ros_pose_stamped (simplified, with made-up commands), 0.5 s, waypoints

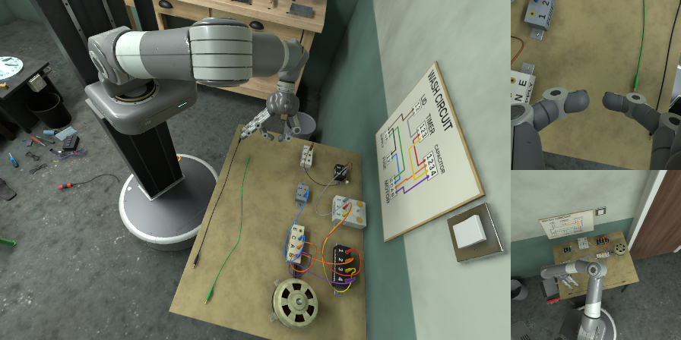R 422 297 110, 31 -39 -87, -74 -68 4, 14, tips 0 -20 158, 30 122 159, 0 18 160, -30 121 160. Base. Camera 706 -200 760, -31 45 -84, 71 70 11
pose: {position: {x: 0.4217, y: 0.2967, z: 0.1101}, orientation: {x: 0.887, y: -0.384, z: 0.226, w: 0.120}}
gripper: {position: 0.0141}
thumb: {thumb_x: 0.0000, thumb_y: -0.0197, thumb_z: 0.1575}
index: {index_x: 0.0303, index_y: 0.1225, index_z: 0.1590}
middle: {middle_x: 0.0000, middle_y: 0.0177, middle_z: 0.1599}
ring: {ring_x: -0.0303, ring_y: 0.1211, ring_z: 0.1602}
base: {forward: 0.0000, left: 0.0000, turn_left: 0.000}

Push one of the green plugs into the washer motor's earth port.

pose: {position: {x: 0.3474, y: 0.2424, z: 0.0676}, orientation: {x: 0.881, y: -0.430, z: 0.163, w: 0.109}}
thumb: {thumb_x: 0.0000, thumb_y: -0.0192, thumb_z: 0.1568}
index: {index_x: 0.0303, index_y: 0.1253, index_z: 0.1563}
middle: {middle_x: 0.0000, middle_y: 0.0185, middle_z: 0.1602}
ring: {ring_x: -0.0303, ring_y: 0.1260, ring_z: 0.1563}
base: {forward: -0.0002, left: 0.0000, turn_left: 0.000}
